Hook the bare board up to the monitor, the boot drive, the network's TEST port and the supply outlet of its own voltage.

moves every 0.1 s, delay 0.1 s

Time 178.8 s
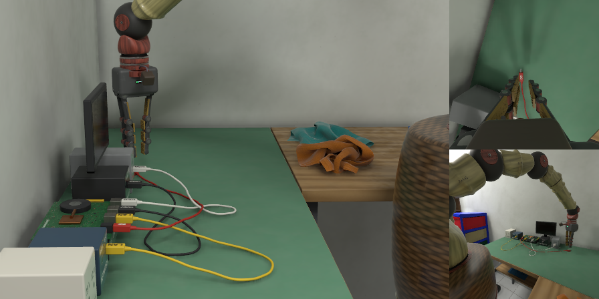C515 R450591602501600500587499549022e531467561

hold
hold
hold
hold
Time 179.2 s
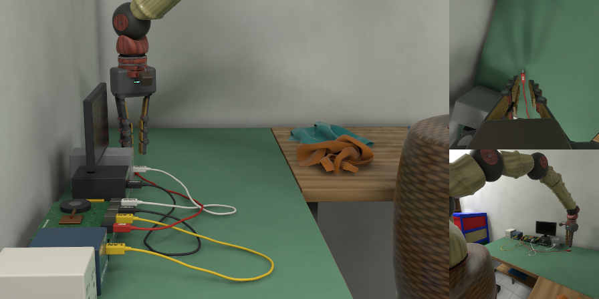C515 R450591602500600500587500549022e531468560

R501498499
R501498499
hold
hold
R502505498500501500503
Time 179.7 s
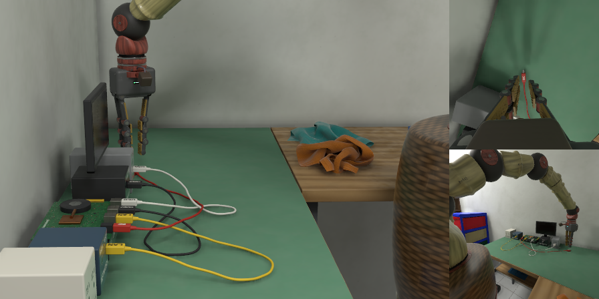C515 R449591601500600500587500549022e531468560

R503511496
R503517495
R502518496
R503515498
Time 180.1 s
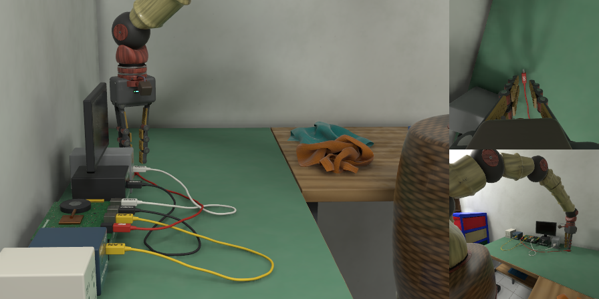C515 R450597600500600500587500549025e530470560

R502509500
R502504500
hold
hold
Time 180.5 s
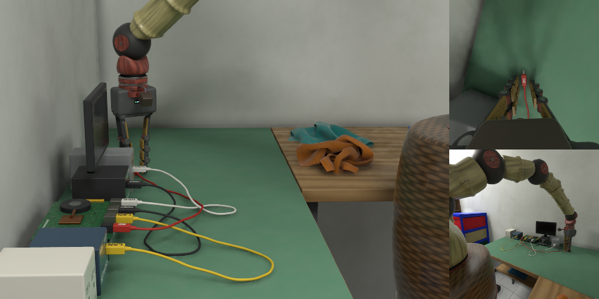C515 R450602600500600500587500549025e529473561

R501498500
hold
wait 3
R502497500
R503497500
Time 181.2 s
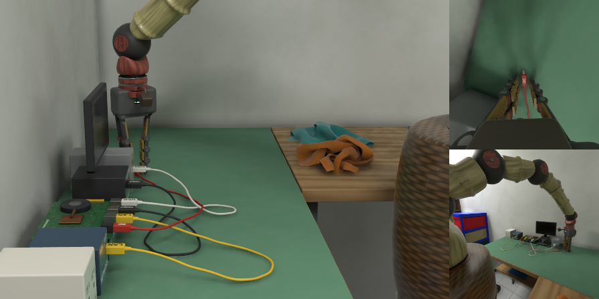C515 R450602600500600500587500549025e529473561

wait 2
R501498500
hold
R501498500500501500475
hold
